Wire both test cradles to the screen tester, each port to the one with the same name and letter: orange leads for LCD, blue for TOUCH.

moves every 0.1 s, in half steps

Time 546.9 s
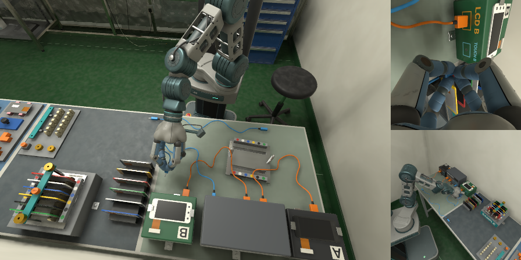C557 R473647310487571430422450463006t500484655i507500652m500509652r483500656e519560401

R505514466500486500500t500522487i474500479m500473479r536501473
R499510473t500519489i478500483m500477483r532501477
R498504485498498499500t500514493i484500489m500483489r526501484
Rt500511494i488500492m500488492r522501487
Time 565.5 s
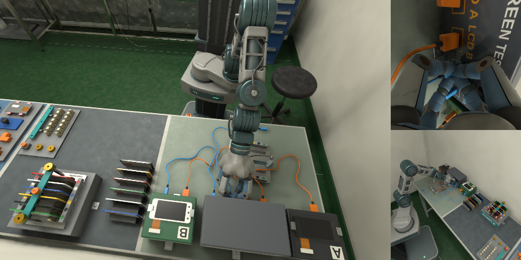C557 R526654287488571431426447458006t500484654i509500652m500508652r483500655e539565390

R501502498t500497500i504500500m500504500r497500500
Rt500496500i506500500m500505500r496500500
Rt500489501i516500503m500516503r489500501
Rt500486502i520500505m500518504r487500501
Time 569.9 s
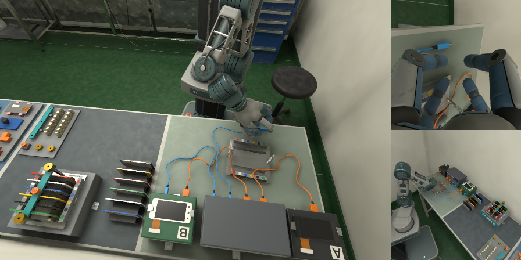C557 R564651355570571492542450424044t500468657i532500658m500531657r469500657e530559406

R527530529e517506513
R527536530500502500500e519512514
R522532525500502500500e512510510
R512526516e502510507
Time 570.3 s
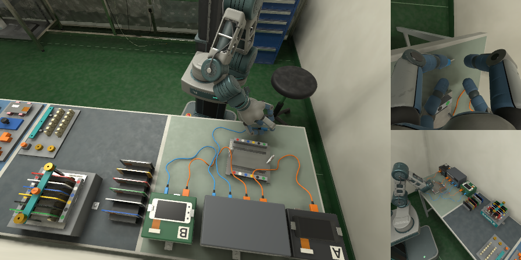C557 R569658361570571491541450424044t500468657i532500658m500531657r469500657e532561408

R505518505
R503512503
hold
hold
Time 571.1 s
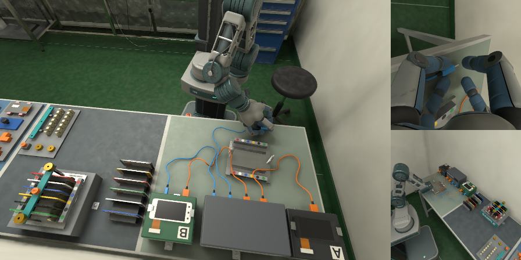C557 R570661362570571491541450424029t500477658i525500658m500524658r476500657e532562407

R500508500t500507497i488500495m500489495r511500495e499512502
R499506502t500522488i467500479m500468480r532500480
Rt500532476i455500459m500455460r546500460
R500498500t500528481i467500472m500466472r540500468
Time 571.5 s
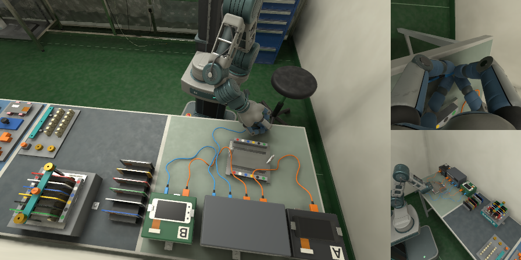C557 R570662362570571491541450424006t500484655i508500651m500509651r483500655e532564408

R500492500500502500500t500521487i476500482m500476482r533500477
R499476498500506500500t500515492i483500489m500483489r526500484
R499460498500512500500t500514493i486500491m500485491r524500486
R497440497500520500500
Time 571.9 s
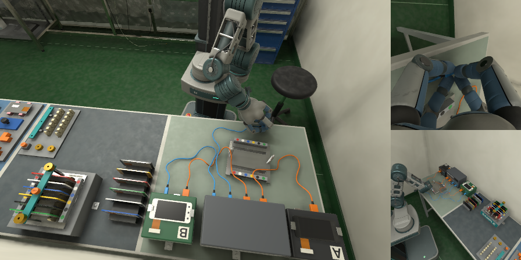C557 R570658362569571488537450422007t500484655i509500652m500509652r482500655e534561412

R494426492500528500500
R489414487500534500500t500517491i482500488m500482488r527500483
R488410482501538498500t500520488i477500483m500477483r533500478
R488410476501540498500t500524484i472500477m500472477r537500472
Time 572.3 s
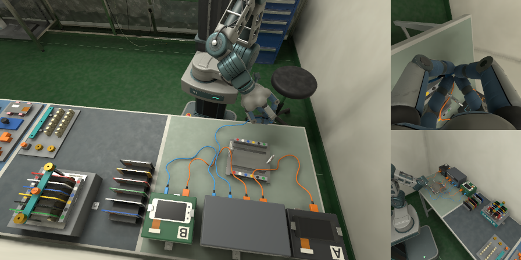C557 R568640359564571472518450415007t500484655i509500652m500509652r482500655e544557427

R486414469500540500500t500527481i468500472m500468472r541500466
R483420456500540500500t500530478i465500467m500465467r545500461
R480430445498538499500t500532475i462500461m500462461r548500454
R480444430498538499500i462500462m500462462
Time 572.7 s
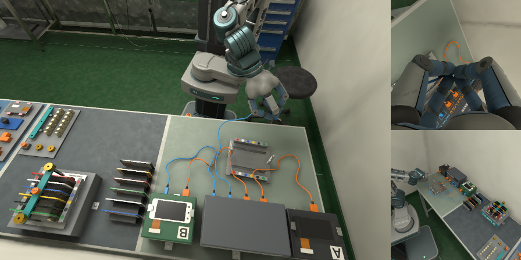C557 R564623349553571454493450414005t500485654i508500651m500508651r483500655e551557436

R481460420500540500500t500532476
R492478412500540500500t500531477
R503496409498540499500
R519514412498540499500
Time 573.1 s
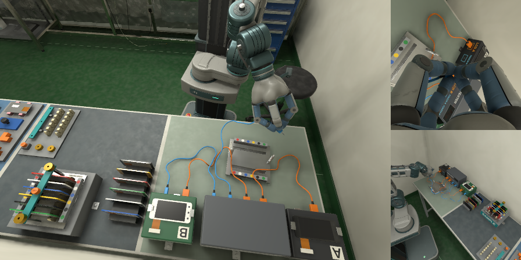C557 R562618331538572442468451419004t500485654i508500651m500508651r483500655e549557435

R528530416498542499500
R536542423498542501500
R539550430499540502500
R539560436499540502500
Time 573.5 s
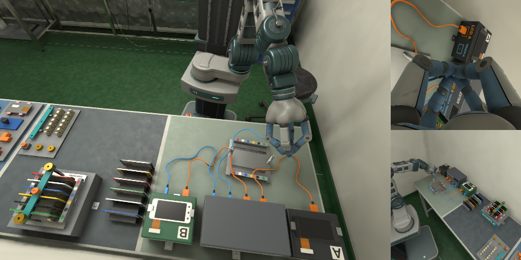C557 R569626314520572433446451432004t500485654i508500651m500508651r483500655e549558426

R539570443499540502500e547528436
R537576450499540502500
R533578457499540502500
R521568454499532502500
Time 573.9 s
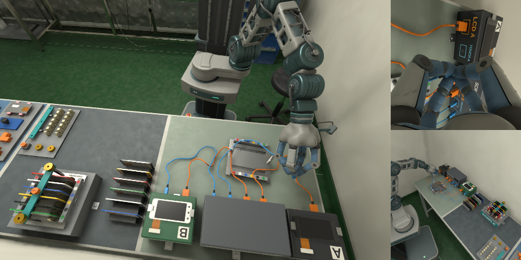C557 R576640302500572431428452450004t500485654i508500651m500508651r483500655e560565411

R513552456498524501500
R504534464498514501500
R499520473499506502500
Rt500529479i464500465m500464465r546501456
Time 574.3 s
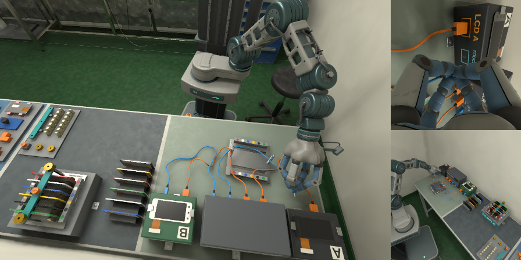C557 R577648294491572431423451459004t500485654i508500651m500508651r483500655e565571401

R499502496t500525484i469500473m500469473r542501465
Rt500520488i475500480m500475480r536501473
Rt500515492i481500487m500481487r530501480
Rt500512494i486500490m500485490r526501484
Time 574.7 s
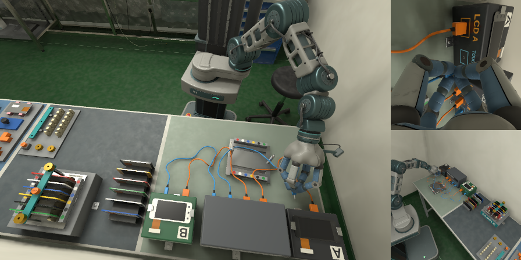C557 R577648293490572431423450459006t500484655i508500652m500509652r482500655e565572401

Rr526501484
hold
R498500501
hold
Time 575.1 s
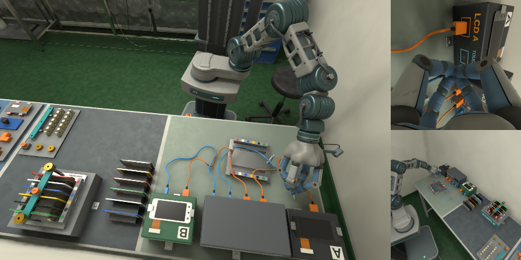C557 R577649294490572431423450459007t500484655i509500652m500509652r482500656e565572401

hold
hold
R500510492499500502500
R499520483501498504500
R498524477501498504500
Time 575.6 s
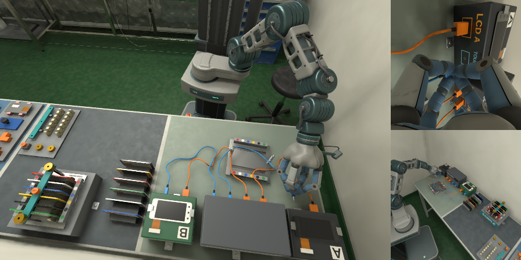C557 R577651292490572431424449459007t500484655i509500652m500509652r482500656e566573399

R498520477499498504500
R499514481499498504500r526501483
R499508483499498504500r526501483
R498502485r526501483
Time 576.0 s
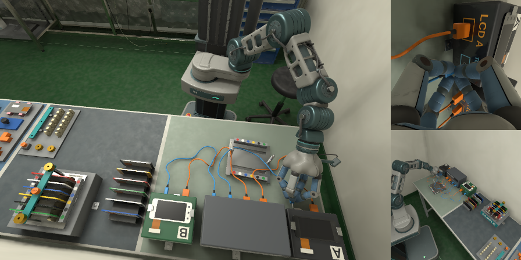C557 R576654287488571431426447458007t500484655i509500652m500509652r482500656e567576394

R500500485r526501483
R498500485r526501483
R496500484r526501483
R499500489r526501483
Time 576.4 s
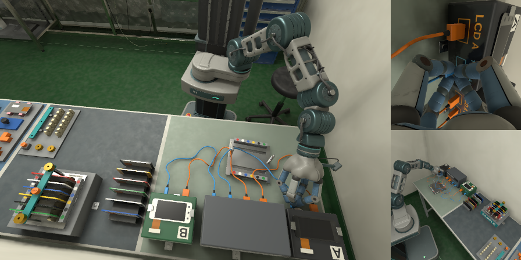C557 R576654284488571431427447458007t500484655i509500652m500509652r482500656e567577391

R499500496t500515492i482500488m500482488r529501481
Rt500519489i477500483m500477483r534501475
Rt500522486i472500478m500472478r539501470
R499500496500500500500t500527482i466500470m500466470r544501461
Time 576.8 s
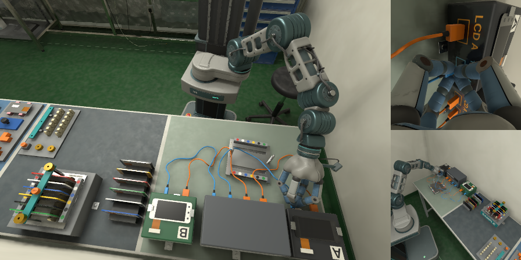C557 R576654284489571431427447458006t500484655i508500652m500509652r483500655e567577391

R499500489t500530478i463500464m500463464r547501455
R497500482t500531477i462500462m500462461r548501452
R494502476r548501452
R495504474r548501453
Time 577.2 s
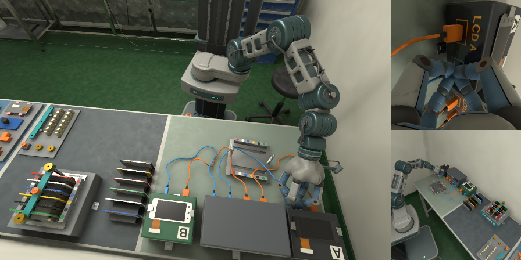C557 R576655283488572431427447457005t500485654i508500651m500508651r483500655e567578389

R495500474
R496500472t500532476r548500455
R496504478
hold
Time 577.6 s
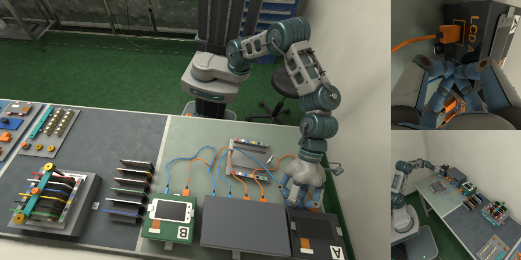C557 R576654281488572432427447457004t500485654i508500651m500508651r483500655e566579388

hold
R496502478
R494502476
R495502474
R494502476
R496502486
R499500498
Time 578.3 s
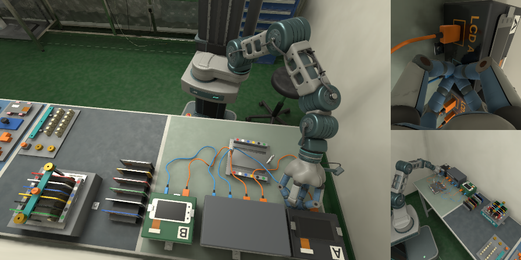C557 R576654281488572432427447457004t500485654i508500651m500508651r483500655e566579388

R498500501
R497500503
R498500499
R497500495
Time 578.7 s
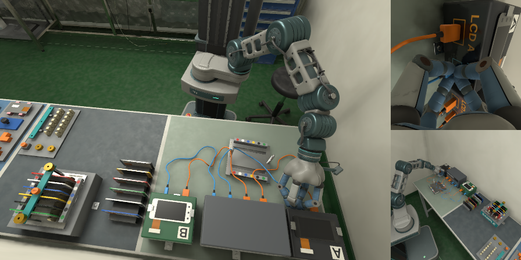C557 R576654282489571431427447457004t500485654i508500651m500508651r483500655e566578389

R499500496
hold
R497500495
hold
R500500500
hold
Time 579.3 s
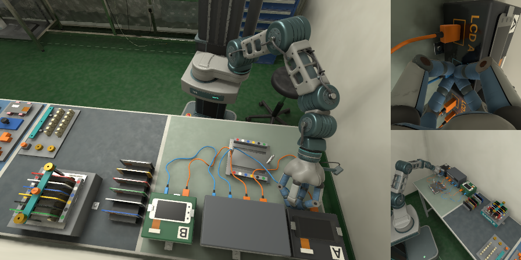C557 R576654282489571431427447457004t500485654i508500651m500508651r483500655e566578389

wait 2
Rt500528480i467500469m500466469r543500463
Rt500512493i484500489m500484489r521500488
R499500498t500499500i501500500m500501500r499500500
Rt500497500i504500500m500504500r497500500
Rt500496500i505500500m500505500r496500500
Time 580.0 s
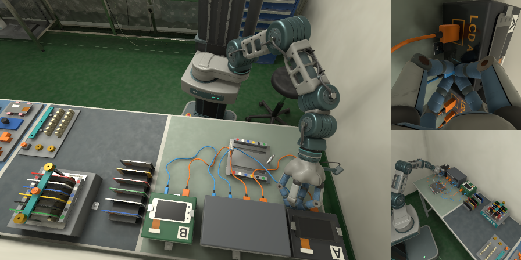C557 R576654281489571431427447458010t500482654i511500652m500511652r479500656e566578389

Rt500490501i514500502m500514502r491500500
Rt500487502i516500504m500517504r490500500
Rt500489502i518500505m500520506r491500501
Rt500496502i519500507m500521507r496500501
